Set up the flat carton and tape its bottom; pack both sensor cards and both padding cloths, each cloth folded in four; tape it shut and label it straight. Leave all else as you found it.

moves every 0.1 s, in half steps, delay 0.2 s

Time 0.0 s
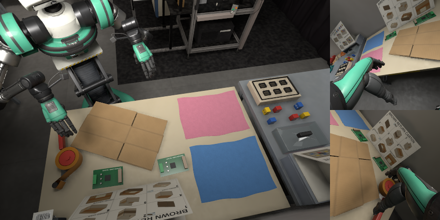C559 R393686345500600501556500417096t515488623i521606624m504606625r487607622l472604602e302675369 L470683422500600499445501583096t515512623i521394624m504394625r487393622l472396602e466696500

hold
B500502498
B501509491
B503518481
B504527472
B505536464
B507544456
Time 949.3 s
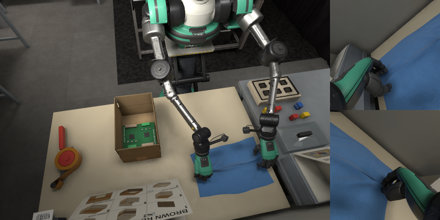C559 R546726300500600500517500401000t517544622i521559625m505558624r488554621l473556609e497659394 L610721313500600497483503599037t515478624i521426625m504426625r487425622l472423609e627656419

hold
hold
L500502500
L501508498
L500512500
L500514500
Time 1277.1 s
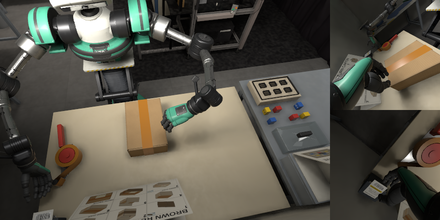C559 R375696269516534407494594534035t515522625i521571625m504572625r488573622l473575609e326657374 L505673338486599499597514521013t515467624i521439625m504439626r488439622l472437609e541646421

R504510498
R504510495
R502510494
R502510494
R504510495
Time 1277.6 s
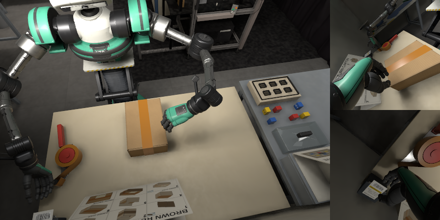C559 R376698268516534407494594533035t515522625i521571625m504572625r488573622l473575609e327658374 L505673338486599499597514521013t515467624i521439625m504439626r488439622l472437609e541646421

R504508495
R503508497
R502508494
R502510494
R502510494
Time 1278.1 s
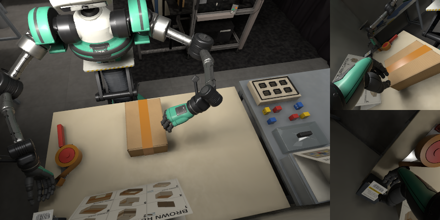C559 R376700267516534407494594534035t515522625i521571625m504572625r488573622l473575609e328659373 L505673338486599499597514521013t515467624i521439625m504439626r488439622l472437609e541646421

R504510495
R504508495
R502508494
R502508494
R502508494
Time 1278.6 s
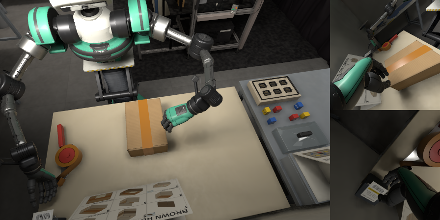C559 R377703266516534407494594533035t515522625i521571625m504572625r488573622l473575609e330659372 L505673338486599499597514521013t515467624i521439625m504439626r488439622l472437609e541646421

R502510494
R502510494
R504510495
R502508494
R502508494
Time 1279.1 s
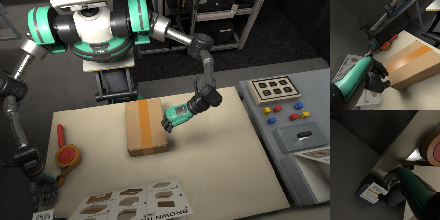C559 R378706264516534407494594533035t515522625i521571625m504572625r488573622l473575609e333660371 L505673338486599499597514521013t515467624i521439625m504439626r488439622l472437609e541646421

R504508493
R502508494
R502508494
R502508491
R502506491
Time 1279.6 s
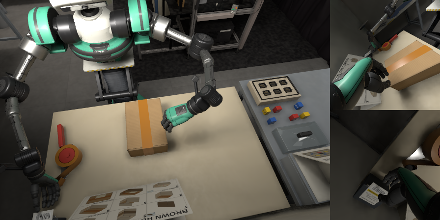C559 R379708262516534407494594533035t515522625i521571625m504572625r488573622l473575609e335661370 L505673338486599499597514521013t515467624i521439625m504439626r488439622l472437609e541646421

R502504491
R502506491
R504504490
R502504489
R501502490
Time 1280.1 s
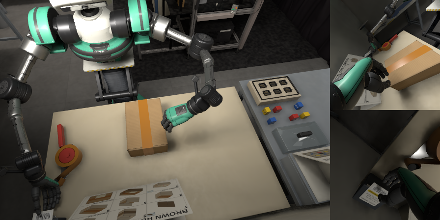C559 R379710260516534407494594533035t515522625i521571625m504572625r488573622l473575609e338661369 L505673338486599499597514521013t515467624i521439625m504439626r488439622l472437609e541646421

R501502490
R502502489
R504500490
hold
hold
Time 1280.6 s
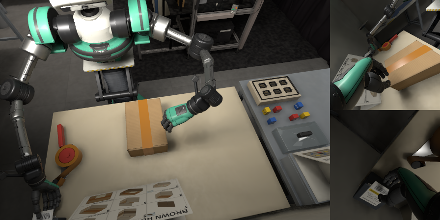C559 R380711257516534407494594533035t515522625i521571625m504572625r488573622l473575609e341661368 L505673338486599499597514521013t515467624i521439625m504439626r488439622l472437609e541646421

hold
R500498497t500504500i500498500m500497500r500497500l500498500
R500498494t500503499i500499500m500499500r500494500l500494500
R501496496t500509498i500497499m500498499l500494500
Rt500504500i500497500m500496500l500498500
Rr500495500l500495500
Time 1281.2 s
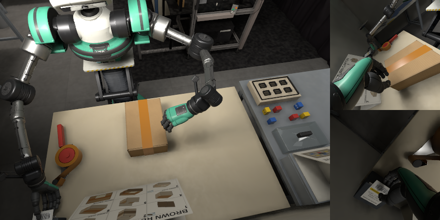C559 R380710255516534407494594533030t515525624i521570625m504570625r488569622l473571610e343661367 L505673338486599499597514521013t515467624i521439625m504439626r488439622l472437609e541646421

Rt500501501i500498501m500496501l500495500
Rt500503500i500497500m500495500
Ri500496500
Rt500501500i500499500m500499500
Rt500507498i500497499m500499499
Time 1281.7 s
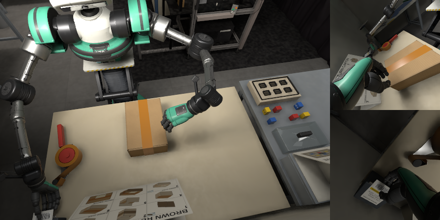C559 R380710255516534407494594533019t515530624i521566625m504564625r488563622l473565610e343661367 L505673338486599499597514521013t515467624i521439625m504439626r488439622l472437609e541646421

Rt500501500i500499500m500499500
Rt500503500i500499500
Rt501506498i500496499m500498499
Rt500500501i500499500m500498500r500498500l500497500
Rt500502501i500497501m500496501r500495500l500494500
Rm500497501
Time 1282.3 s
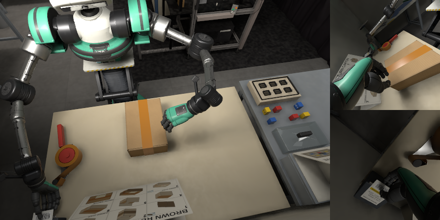C559 R380710255516534407494594533012t515535624i521562625m504562625r488563622l473565610e343661367 L505673338486599499597514521013t515467624i521439625m504439626r488439622l472437609e541646421

Rt500504500i500496500m500495500r500495500l500494500
Rt500505500i500494500m500494500r500495500l500494500
Ri500494500r500495500l500495500
Rt499504500i500494500m500495500r500495500
Rt500503499i500498499m500499499r500494500l500496500
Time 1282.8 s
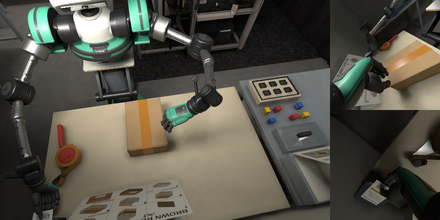C559 R380710255516534407494594533003t516539624i521558626m504555626r488556622l473556610e343661367 L505673338486599499597514521013t515467624i521439625m504439626r488439622l472437609e541646421

Rt501510496i500496498m500497498
Rt502516494i499493497m500496498
Rt502517493i499492496m500495497
hold
Ri500491497m501494497
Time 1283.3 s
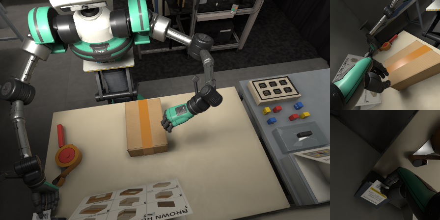C559 R380710255516534407494594533000t515542624i521553625m504554626r488549622l473551610e343661367 L505673338486599499597514521013t515467624i521439625m504439626r488439622l472437609e541646421

hold
Rt501515494
hold
hold
hold
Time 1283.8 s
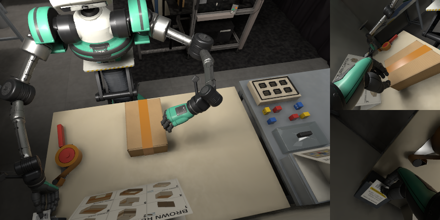C559 R380710255516534407494594533000t516543624i522553625m504553625r488549622l473550610e343661367 L505673338486599499597514521013t515467624i521439625m504439626r488439622l472437609e541646421

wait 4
R500498500
R500496500
R500492500
R500488500
R500486500
R500486500
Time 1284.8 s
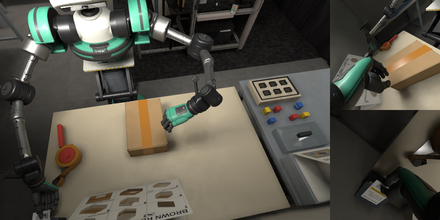C559 R380709255516534407494594533000t516543624i522553625m504553625r488549622l473550610e343660367 L505673338486599499597514521013t515467624i521439625m504439626r488439622l472437609e541646421

R500488500
R500488500
R500488500
R500486500501500498500
R500486500
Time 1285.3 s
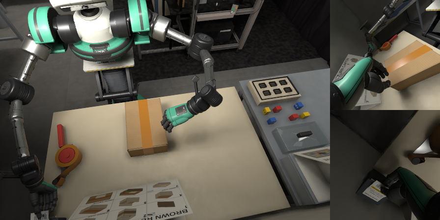C559 R380707255516534407494594533000t516543624i522553625m504553625r488549622l473550610e343659366 L505673338486599499597514521013t515467624i521439625m504439626r488439622l472437609e541646421

R500488497
R500488497
R501488496
R501488496
R501488496
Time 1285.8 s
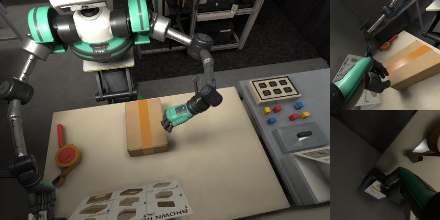C559 R380703254516534407495594534000t516542624i522553625m504553625r488549622l473550610e343658366 L505673338486599499597514521013t515467624i521439625m504439626r488439622l472437609e541646421

R500488497
R501488496
R501490496
R501490496
R501492496
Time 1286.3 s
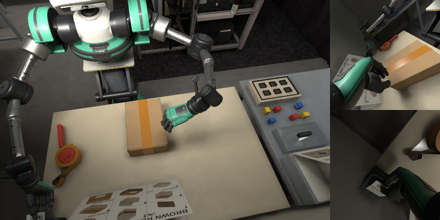C559 R380701253516534407495594534000t516542624i522553625m504553625r488549622l473550610e344657365 L505673338486599499597514521013t515467624i521439625m504439626r488439622l472437609e541646421

R500494497
R500496500
R500498500t502515494i498491496
hold
hold
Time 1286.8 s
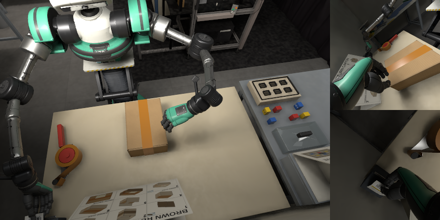C559 R381699252516534407495594534000t516542624i522553625m504553625r488549622l473550610e345656365 L505673338486599499597514521013t515467624i521439625m504439626r488439622l472437609e541646421

hold
R500488500
R500474497
R500460497
R501454498
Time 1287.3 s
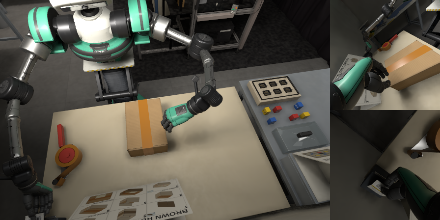C559 R381698252516534407495594534000t515543624i520553625m504553625r488549622l473550610e345656365 L505673338486599499597514521013t515467624i521439625m504439626r488439622l472437609e541646421

R500454506
R499456513
R499460526
R498462536
R499466544
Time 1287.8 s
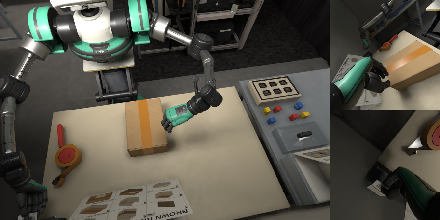C559 R381687253516534407495594534000t515543624i520553625m504553625r488549622l473550610e343652364 L505673338486599499597514521013t515467624i521439625m504439626r488439622l472437609e541646421

R502470547
R505476546
R504482544
R507486541
R508486539
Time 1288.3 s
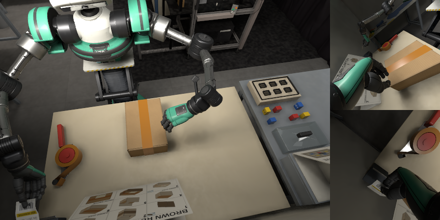C559 R381679264516534407494594534000t515543624i520553625m504553625r488549622l473550610e333652368 L505673338486599499597514521013t515467624i521439625m504439626r488439622l472437609e541646421

R511486539e478492510
R516486540
R518488540
R521488540
R523490541
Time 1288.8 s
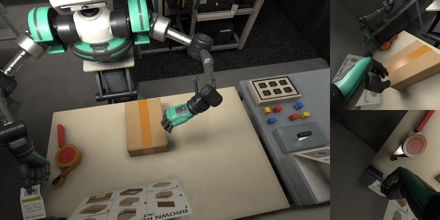C559 R384675274516534407494594534000t515543624i520553625m504553625r488549622l473550610e327651371 L505673338486599499597514521013t515467624i521439625m504439626r488439622l472437609e541646421

R526490541
R528490541
R530490542
R531492543
R534494543t501514495i500491496
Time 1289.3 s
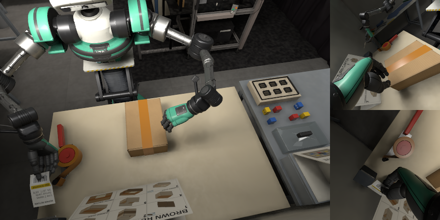C559 R390673285516534407494594534000t515543624i520553625m504553625r488549622l473550610e325651372 L505673338486599499597514521013t515467624i521439625m504439626r488439622l472437609e541646421

R537496543
R538496541
R535498539
R532498533
R525498527
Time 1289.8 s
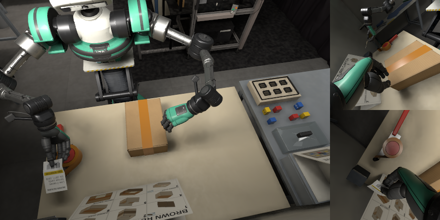C559 R399671296516534407494594534000t515542624i520553625m504553625r488549622l473550610e327652372 L505673338486599499597514521013t515467624i521439625m504439626r488439622l472437609e541646421

R518498519
R509500511
hold
hold
hold
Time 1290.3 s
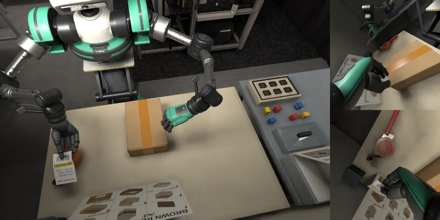C559 R405671302516534407494594534000t515543624i520553625m504553625r488549622l473550610e329652370 L505673338486599499597514521013t515467624i521439625m504439626r488439622l472437609e541646421

R500498500 B496502500
B486507500
B474513501
R504492511 B465517501
B463517502
B469515501
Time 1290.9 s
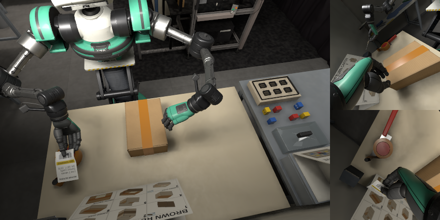C559 R406672306516535408495594535000t515543624i520553625m504553625r488549622l473550610e331652376 L507674342486599500597513522013t515467624i521439625m504439626r488439622l472437609e542646427

B481509501
hold
hold
hold
hold
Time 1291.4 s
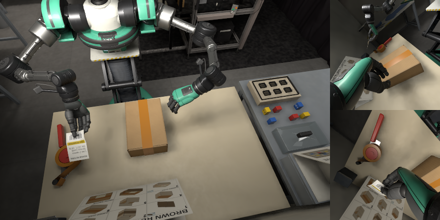C559 R412671323516534407494594534000t515543624i520553625m504553625r488549622l473550610e335652389 L512673359486599498597514522013t515467624i521439625m504439626r488439622l472437609e546646441

hold
hold
hold
hold
hold
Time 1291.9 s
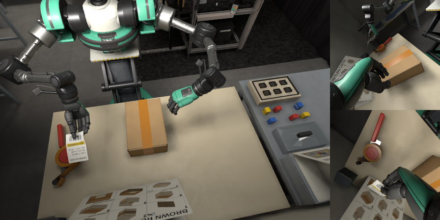C559 R412671322516534407494594534000t515543624i520553625m504553625r488549622l473550610e335652389 L512673358486599499597514522013t515467624i521439625m504439626r488439622l472437609e546646441

hold
R508498512
R519500521
R531502532499500502500 L497500497500502497500
R537502537 L494502498
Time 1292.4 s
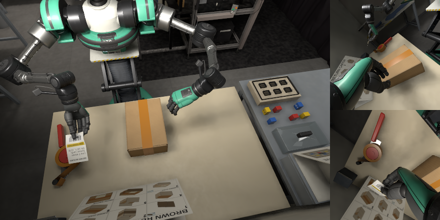C559 R412671322516534408494594534000t515543624i520553625m504553625r488549622l473550610e336652389 L511673358486599499597514522013t515467624i521439625m504439626r488439622l472437609e546646441

R540502540500502503500 L494502498
R540502540 L494502498500500497500
R540502540 L490502496
R539504537499500502500 L487502494500502497500
R539506537 L487502494500502497500
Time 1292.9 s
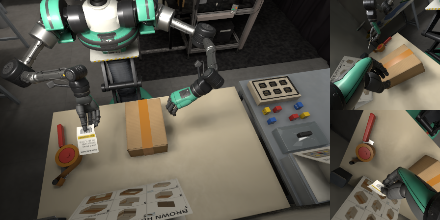C559 R421672331515535407493594534000t515543624i520553625m504553625r488549622l473550610e342654386 L510674357488599499597512521013t515467624i521439625m504439626r488439622l472437609e546646440

R539508534500500503500 L485502493500502497500
R539508534 L484504494
R541508533500500503500 L482504493500500497500
R539508531 L482506493500502497500
R538508530 L481506491500502497500
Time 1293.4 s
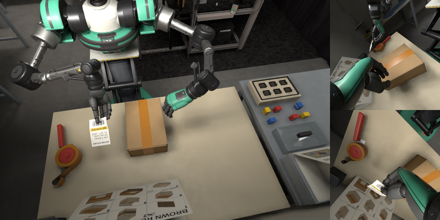C559 R431673340514534407491594533000t515543624i520553625m504553625r488549622l473550610e351655383 L507674355490600499598510520013t515467624i521439625m504439626r488439622l472437609e545646438

R538508530499502502500 L481508491
R539510528 L479506490500502497500
R542510528500500503500e541492493 L479508490
R540510527e538480490 L479508490500500497500
R539512526e536482492 L478510492501500496500
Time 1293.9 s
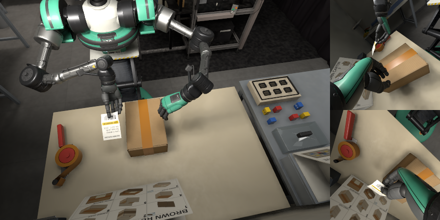C559 R441676348513534407490594533000t515543624i520553625m504553625r488549622l473550610e362656381 L502676353493600499598507518013t515467624i521439625m504439626r488439622l472437609e543647434

R537514524500500500500e536486495 L475510489501502496500
R538516523e537484497 L472512486500502497500
R538520523e535488499 L468518485500502497500
R538528523e535488499 L465526485501502496500
R537530522e535488499 L462530483500502494500
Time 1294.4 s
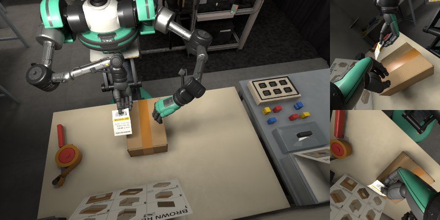C559 R452679354513534407489594533000t515543624i520553625m504553625r488549622l473550610e372652379 L496679350495600500598504517013t515467624i521439625m504439626r488439622l472437609e540648430

R534528516e533494502 L465526483498502496500
R528526514 L468524485500502497500
R522520511 L474518488500502497500
R515514507 L481514491
R509506505 L490506496
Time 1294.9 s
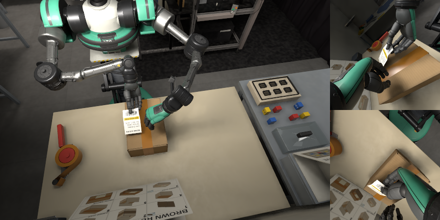C559 R461686359512534407489594533000t515543624i520553625m504553625r488549622l473550610e381650380 L487686346499600500599501515013t515467624i521439625m504439626r488439622l472437609e536651425

hold
R500500500
hold
hold
hold
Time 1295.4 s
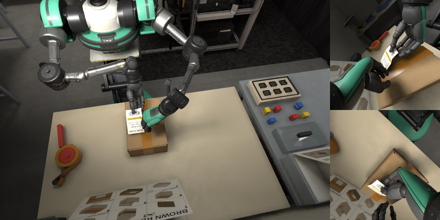C559 R463688360513534407489594533000t515543624i520553625m504553625r488549622l473550610e383651380 L485688345500600500599500515013t515467624i521439625m504439626r488439622l472437609e534651423

L497500500
R499500502 L493500499
L489500498
R499502502 L486498498
L487498499
R500502500 L489500498
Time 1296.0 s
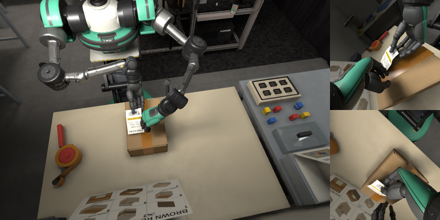C559 R463689360513534407489594533000t515543624i520553625m504553625r488549622l473550610e382652380 L483688345500600500599500515013t515467624i521439625m504439626r488439622l472437609e534651423

R499502502 L489500498
L489500498
R499502502 L489498498
L489500498
R500502500 L487500499
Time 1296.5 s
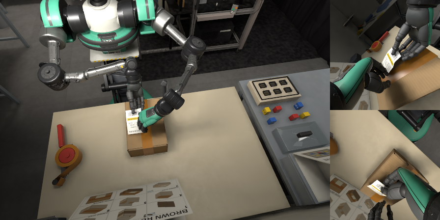C559 R463689360513534407489594533000t515543624i520553625m504553625r488549622l473550610e382652380 L480688344500600500599500515013t515467624i521439625m504439626r488439622l472437609e533652422

L487500499
R497502500 L487500497
R499502502 L487500497
R499502502 L489500498
R500502500 L489498498
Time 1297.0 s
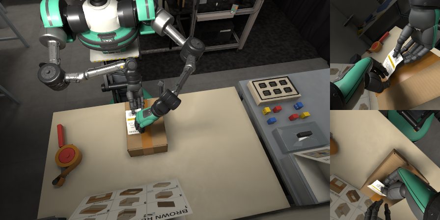C559 R463690360513534407489594533000t515543624i520553625m504553625r488549622l473550610e382652380 L477688344500600500599500515013t515467624i521439625m504439626r488439622l472437609e532652420

R500502500 L487500499e498494496
R499502502 L487500499
R499502502 L489500498
R499502502 L489500498
R500502500 L489500498
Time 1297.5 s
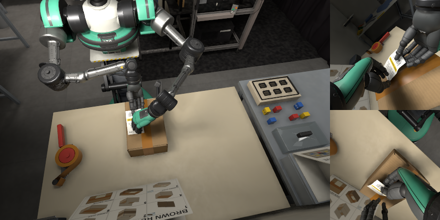C559 R462691361513534407489594533000t515543624i520553625m504553625r488549622l473550610e382652380 L474688343500600500599500515013t515467624i521439625m504439626r488439622l472437609e531651419

R500502500 L489500498
R500502500 L489500498
R500504500 L487500499
L487500499
R499502502 L487502499
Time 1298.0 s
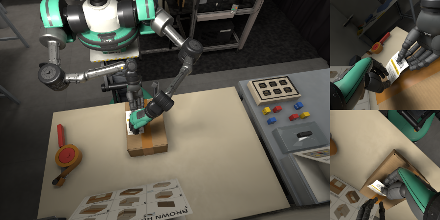C559 R462691361513534407489594533000t515543624i520553625m504553625r488549622l473550610e382653380 L471689343500600500599500515013t515467624i521439625m504439626r488439622l472437609e529652418

R499502502500498500500 L489504498
R500502500 L490504499
R500502500 L490504499
R500502500 L490506499
R500502500 L490506499
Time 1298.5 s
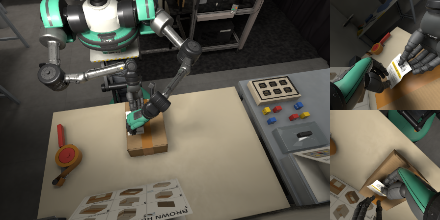C559 R462692360513534407489594533000t515543624i520553625m504553625r488549622l473550610e381653380 L468689342500600500599500515013t515467624i521439625m504439626r488439622l472437609e528652417

R500502500 L490506499
R500502500 L490506499
R500502500 L491506498
R500502500 L494504498
hold
